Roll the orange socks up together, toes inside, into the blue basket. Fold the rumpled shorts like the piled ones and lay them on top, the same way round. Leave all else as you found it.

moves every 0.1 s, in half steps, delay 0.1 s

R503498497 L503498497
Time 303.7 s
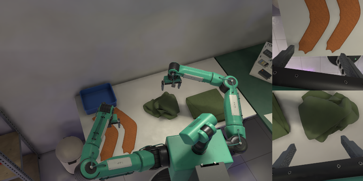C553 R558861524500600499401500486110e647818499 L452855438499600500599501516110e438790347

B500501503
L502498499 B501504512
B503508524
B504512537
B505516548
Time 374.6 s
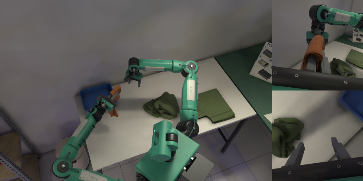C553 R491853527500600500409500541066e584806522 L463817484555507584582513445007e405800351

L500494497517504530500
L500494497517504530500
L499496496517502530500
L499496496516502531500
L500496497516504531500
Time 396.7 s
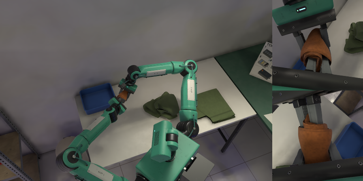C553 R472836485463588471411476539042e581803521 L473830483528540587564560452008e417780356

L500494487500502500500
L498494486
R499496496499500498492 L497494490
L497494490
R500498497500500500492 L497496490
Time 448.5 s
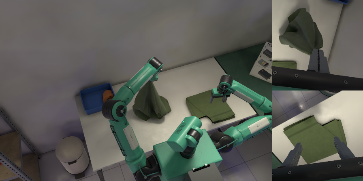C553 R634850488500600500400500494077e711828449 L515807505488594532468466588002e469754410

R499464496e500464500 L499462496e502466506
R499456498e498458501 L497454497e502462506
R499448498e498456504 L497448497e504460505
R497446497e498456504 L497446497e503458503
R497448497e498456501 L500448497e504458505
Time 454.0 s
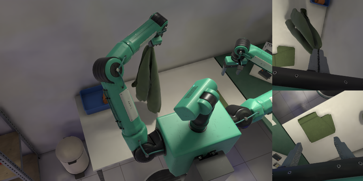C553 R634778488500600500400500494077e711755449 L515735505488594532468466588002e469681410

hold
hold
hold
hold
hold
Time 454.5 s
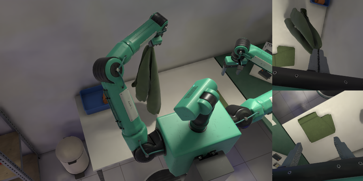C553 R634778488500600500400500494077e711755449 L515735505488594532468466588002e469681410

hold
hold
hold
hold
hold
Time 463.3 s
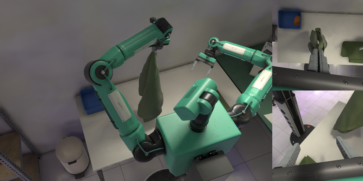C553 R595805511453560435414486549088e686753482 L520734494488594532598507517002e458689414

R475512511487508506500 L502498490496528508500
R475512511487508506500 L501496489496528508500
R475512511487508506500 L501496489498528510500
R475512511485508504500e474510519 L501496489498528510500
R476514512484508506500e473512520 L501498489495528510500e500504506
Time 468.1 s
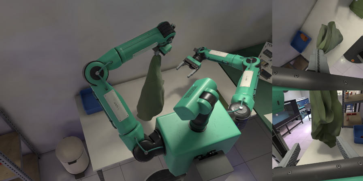C553 R574819525428518432431500573088e667771495 L522734488488594532569531434002e454694417

hold
hold
hold
hold
hold
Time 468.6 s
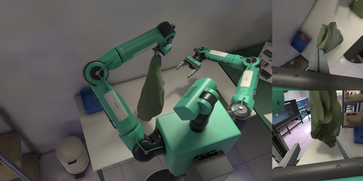C553 R574819525428518432431500573088e667771495 L522734488488594532569531434002e454694417

hold
R486492499500496500492
R473484502502490499500
R454476502502484499492e437490527
R443474501503482497492
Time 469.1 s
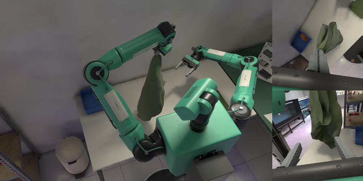C553 R570816526433518428427500568079e660770498 L523734488488594532569531434002e454694417

R436474496504478499500
R437480493504476499492
R440484488503476497500
R442490484503476497493
R445496476503478497500e416502516 L499496496
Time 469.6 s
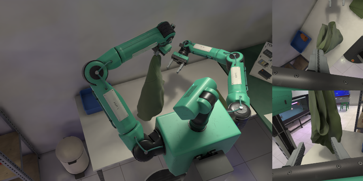C553 R554812525450521416414500551057e640769504 L522734488488594532569531434002e454693417

R449502467504480499500e428500511
R456510454504482499500e446502507
R465514443502484499500
R477516448502490499500
R486512462502494499500
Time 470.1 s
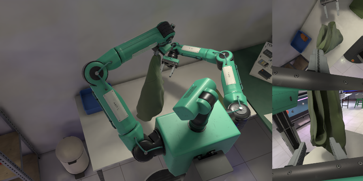C553 R543815514463524410407500538057e629769506 L522734488488594532569531434002e454694417

R495506478500496500500
hold
hold
hold
hold
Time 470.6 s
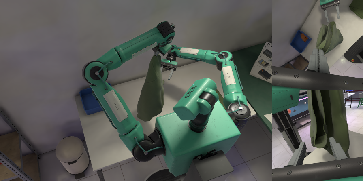C553 R542816512465524409407500536057e629770506 L522734488488594532569531434002e454694417

R500498497
hold
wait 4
R495504494503500500494
R488508489
R479514478
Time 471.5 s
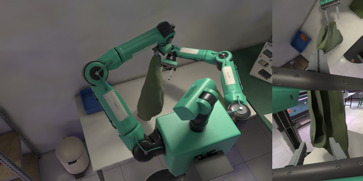C553 R542816512465524410407500536051e628770506 L522734488488594532569531434002e454694417

R475516471
R479514463
R485508460
R491504465e502494499
R496500474e502494499
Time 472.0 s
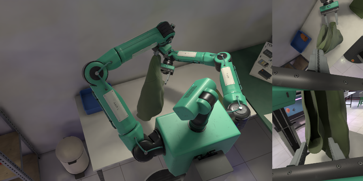C553 R536820505465524410407500536051e628772506 L522734488488594532569531434002e454694417

R498498486
hold
R500498497
R500498497
hold
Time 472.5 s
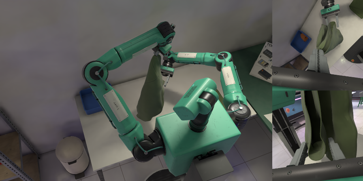C553 R536821502465525410407500536051e628771506 L522734488488594532569531434002e454694417

hold
R502498496
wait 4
R500498497500502500460
R500498497500502500460
R502498496500500500460
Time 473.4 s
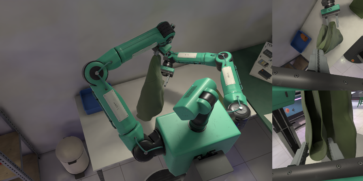C553 R536821501464525410407500537026e629771505 L522734488488594532569531434002e454694417

R502498496500498500490
R500498497500500500495
R500498497500500500492
R500498497
R500498497500500500495
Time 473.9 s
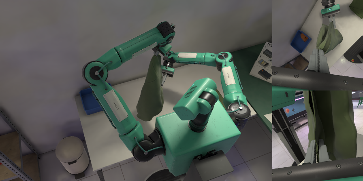C553 R536821501465524410407500536007e629771505 L522734488488594532569531434002e454694417

hold
hold
hold
hold
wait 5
R504496499504502499500 L498498494502494499500
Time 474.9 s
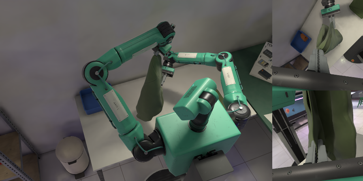C553 R536821501464524410407500537003e629771505 L522734488488594532569531434002e454694417

R510496499506504498500 L495502494502488496500
R516494500509506495500 L491504492503482495500
R518494500510508494500 L489506491504476492500
R520490502512508492500 L487506490505472490500
R520490502512510492500 L487506490505472490500e491500489
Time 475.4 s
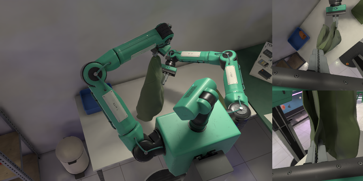C553 R540819502461533414409501542003e636766505 L520736487488594532581528449002e451694415

R520492502512510492500 L485508489504474492500e492498488
R520490502512510492500 L487508490504474492500e492500491
R520490502512508492500 L487506490504474492500e491502492
R518490503511508491500 L487506490502472490500e491502492
R517490501511508491500 L487508490504472489500e492500491
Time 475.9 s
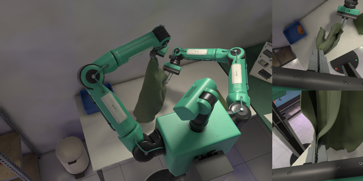C553 R545817504457544422413502549003e644759503 L516739485488594532593522471002e449693412

R517490501512510492500 L487508490505472490500
R517488501510510494500 L487506490504474492500
R518488500510508494500 L487506490504474492500
R517488501512508492500e521470490 L487506490504474492500
R517488501512510492500e516468491 L487508490505472490500
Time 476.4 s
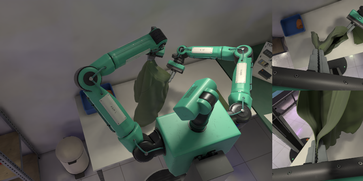C553 R549815505454555430418503557003e651752501 L513742484488594532599515495002e447693408

R517486501512510492500 L487508490505472490500
R516486500512508492500 L485508489504474492500
R516486500512508492500 L485506489504474492500
R516486500512510492500 L487506490504472492500
R514486501512510492500 L487508490504472492500e495498491
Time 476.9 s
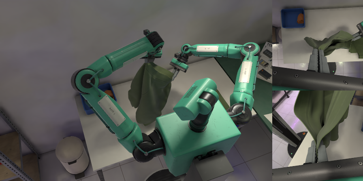C553 R553812505452565441423502564003e658744497 L509744482488594532598506520002e444693405

R514484501512508492500 L487508490504474489500e494500490
R514484498510508494500 L487506490505474490500e492500488
R514484498512510492500 L485506492504474492500e494502492
R513484500512510492500 L487508490504472492500e495502494
R513484500512510492500 L487508490505472490500e494502492
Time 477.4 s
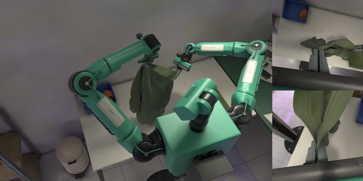C553 R557808506452574452429500570003e662737493 L506747481488594532590497543002e443693402

R513482500510508494500 L487508490505474490500e492502491
R512480498512508492500 L487506490504474492500e494502492
R512480498512510492500 L487506490502474490500e494500492
R512480498512510492500e511484488 L487506490502472490500
R512480498511508491500e511492491 L487508490505472490500
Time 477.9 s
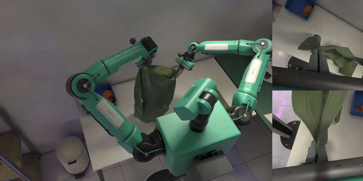C553 R560804507454581464435496575003e666731489 L502750479488594531576488564002e441693399

R512480498511508491500e512492490 L487508490504474492500
R510478497510510494500e514488488 L487508490504474492500
R507478496510510494500e512488490 L487508490505472490500
R506478495512508492500e508488491 L487506490505472490500
R506478495512508492500e504488492 L487506490504474492500
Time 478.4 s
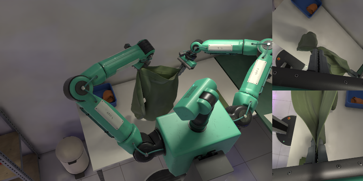C553 R563799507457587476440493580003e670728486 L499752478488594532557480580002e439693395

R506478495512510492500e502482490 L487508490504474492500
R506478498512510492500 L487508490504474492500
R506478498512510492500 L487508490504472492500
R505478496512508492500e499486493 L488506492505472490500
R505476496512508492500e500492494 L488506492505472490500
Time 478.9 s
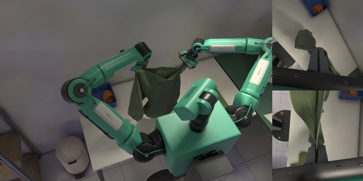C553 R564794506462592489447488584003e671722483 L495755476488594532534474590002e438693392

R506476495512510492500e500492494 L487506490504474492500
R506474495512510492500e498482491 L487506490502474490500
R505474493512508492500e494474490 L489508491502474490500
R503472495510508494500 L487508490505472490500
R505470493512510492500 L484510490504472492500
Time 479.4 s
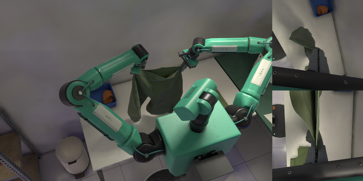C553 R565787506468595501452483586003e671717480 L492757475488594532509469595002e436693389

R504466492513512491500 L482510489504474492500e483514496
R504464492517514489500 L481510487504474492500e474524501
R501458492518514487500 L478512487504474492500e476524497
R498454488521516488500 L476516487504474492500e482516491
R494448487521516488500 L474516485504474492500e486512486
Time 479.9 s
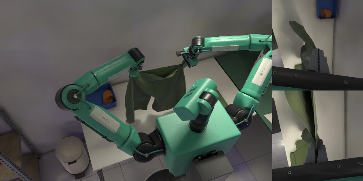C553 R565778504478596518461474588003e666706474 L487761473489594532484467593002e431698387

R494446484521516488500e466456482 L476514484505474493500
R497454487517512489500e475476495 L478514487503478495500
R499466490512510492500e480486498 L484510490502484496500e483518499
R502482496
R503492500502502499500
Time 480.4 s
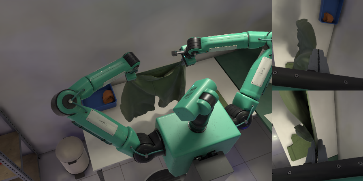C553 R564768501489594532468466588003e661698471 L483765470489594532468466588002e427701384

hold
R506498498
hold
hold
hold
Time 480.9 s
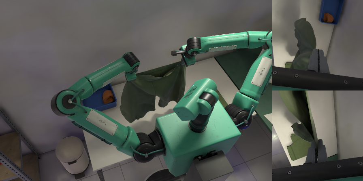C553 R564768501489594532468466588003e660698471 L483765470489594532468466588002e427701384

hold
hold
hold
hold
hold
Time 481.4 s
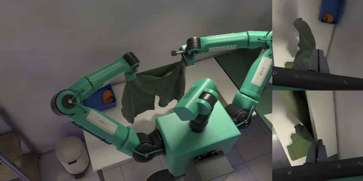C553 R564768502489594532468466588003e660698471 L483765471489594532468466588002e427701384

hold
hold
hold
hold
hold
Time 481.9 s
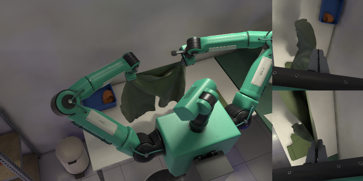C553 R564768502489594532468466588003e660698471 L483765471489594532468466588002e427701384

hold
hold
hold
hold
hold
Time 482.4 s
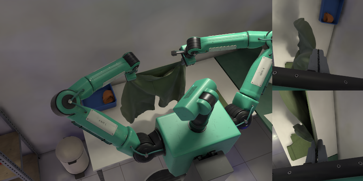C553 R564768502489594532468466588003e660698471 L483765471489594532468466588002e427701384

hold
hold
hold
hold
hold
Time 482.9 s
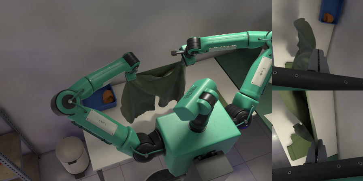C553 R564768502489594532468466588003e660698471 L483765471489594532468466588002e427701384

hold
hold
hold
hold
hold
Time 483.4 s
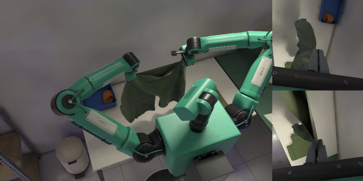C553 R564768502489594532468466588003e660698471 L483765471489594532468466588002e427701384

hold
hold
hold
hold
hold
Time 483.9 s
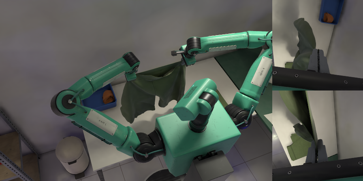C553 R564768502489594532468466588003e660698471 L483765471489594532468466588002e427701384

hold
hold
hold
hold
hold
hold
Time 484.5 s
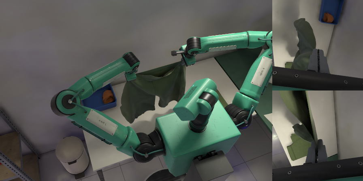C553 R564768502489594532468466588003e660698471 L483765471489594532468466588002e427701384

hold
hold
hold
R508498485497500500500 L503500485496498501500
R512500471493500498500 L507500471492498499500
R519500455488500495500 L514502454487500498500
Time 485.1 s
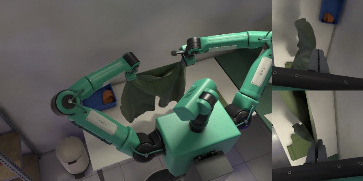C553 R564768500489594531467467589003e661698471 L483765469489595531467468589002e427701384

R525502442485500495500 L519502442485500497500
R528504437482500494500e515502493 L519502436482500497500
R527504435482500494500e512500492 L521502435480500496500
R525502437481500493500e510500494 L521502438480500496500
R525502437481500493500 L521504438480500496500
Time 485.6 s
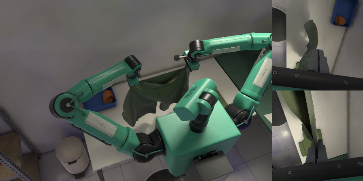C553 R570769485494598518466481592003e664698469 L488766455494598517466482592002e426702381

R525504437481500493500 L519504436480500496500e499498490
R527504435482500494500 L521502435480500496500e499498490
R527502435480500496500 L522502437480500496500e498498491
R527500435479500494500 L522502437480500496500e498500494
R527502435481500493500 L522502437482500494500e498500491
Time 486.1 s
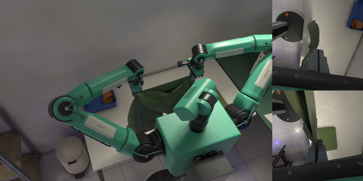C553 R575770470499600502466497594003e667699467 L494767440499600502465498594002e425702378

R524502435481500493500 L519502436482500494500e498502491
R524502435481500493500 L519502436480502496500e498502494
R524500435482500494500 L521500435480502496500e499500496
R527500435482500494500 L522500437480500496500e499500496
R527500435479500494500 L522500437480500496500e497502497
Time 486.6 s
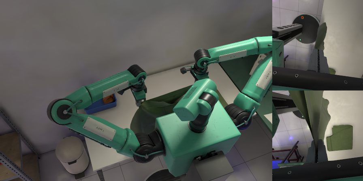C553 R580771454505599487466514593003e669699466 L500768424505599487466514593002e425702375

R527502435479500494500 L522502437480502496500e497502497
R524500435481500493500 L522500437481502493500e497502497
R524500435481500493500 L522500437481500493500e497502497
R522500437482500494500 L519500439482500494500e499502498
R520500446483500496500 L516500447485500497500
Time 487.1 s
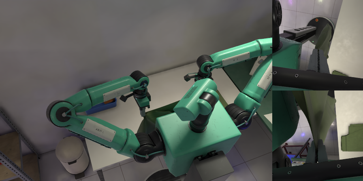C553 R586772438511595472468530590003e670699465 L505768409511595471467531589002e424703373

R516498460487498498500 L513500460487502498500
R510498478 L507500478
hold
R503498497497500500500
hold
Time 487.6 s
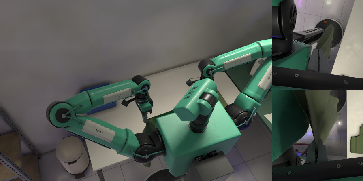C553 R589772431513593466468536587003e671700466 L508769403512593465468537587002e424703373

hold
hold
hold
hold
hold
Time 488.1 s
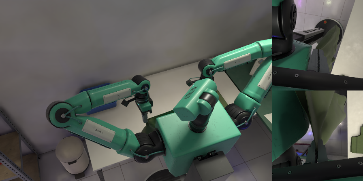C553 R589772431513593465468537587003e671700466 L508769403512593465468537587002e424703373

hold
hold
hold
hold
hold
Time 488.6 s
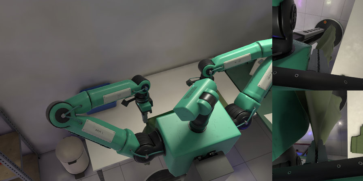C553 R589772431513593465468537587003e671700466 L508769403512593465468537587002e424703373

hold
hold
hold
hold
hold
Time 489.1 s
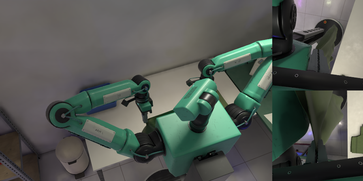C553 R589772431513593465468537587003e671700466 L508769403512593465468537587002e424703373

hold
hold
hold
hold
hold
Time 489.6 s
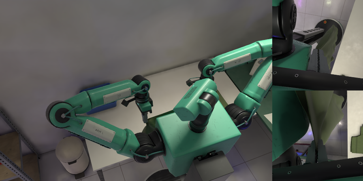C553 R589772431513593465468537587003e671700466 L508769403512593465468537587002e424703373

hold
hold
hold
hold
hold
